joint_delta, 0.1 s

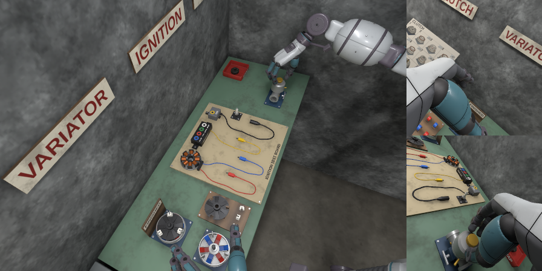R joints -19 59 44 86 91 -72 -51, 420 -781 133, 2 -1 -100, 91 40 1, 35, tips 21 30 153, 34 85 155, 9 85 155. L joints 26 17 -25 138 5 -76 91, 597 5 315, 47 -75 -47, -86 -52 -3, 119, tips 21 13 152, 30 -130 154, 6 -130 154. Torso joints 553. Base. Camera 537 133 921, 17 -56 -81, -98 -20 -7

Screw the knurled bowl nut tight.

R573561407396612385247493t500504500i500495500m500496500 L500500500500501501500500 B500500500
